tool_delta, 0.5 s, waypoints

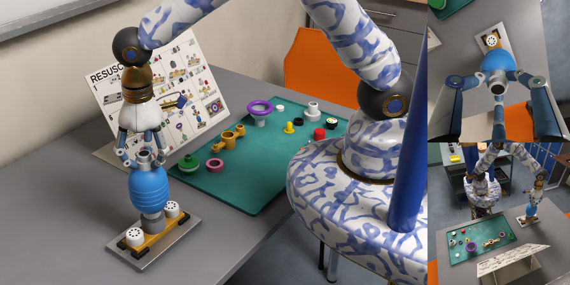R -165 609 867, -1 100 -1, -6 -1 -100, 33, tips 0 -25 145, 19 11 146, -22 13 146. Base. Camera 833, -2 55 83, 100 3 0

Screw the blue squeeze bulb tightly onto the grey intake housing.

R497502503501499628485t500526487i466483476m533479477 B500500500
